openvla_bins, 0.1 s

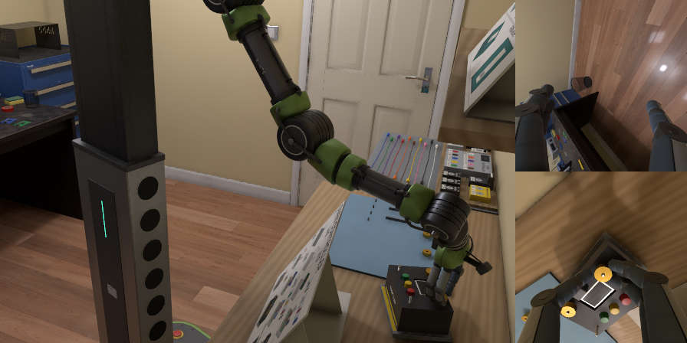R 415 275 1064, -3 91 41, -76 24 -60, 22, tips 0 -21 145, 12 19 146, -12 18 147. L -636 -127 1951, 3 40 92, -14 91 -39, 126, tips 0 75 145, 12 -74 147, -12 -74 147. Base. Camera 1620, 3 -91 -41

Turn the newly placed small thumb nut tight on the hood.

128 128 128 128 127 128 20 128 136 125 128 120 127 128 124 126 128 128 128 128 128 128 255 128 128 128 128 128 128 128 128 128 128 128 128
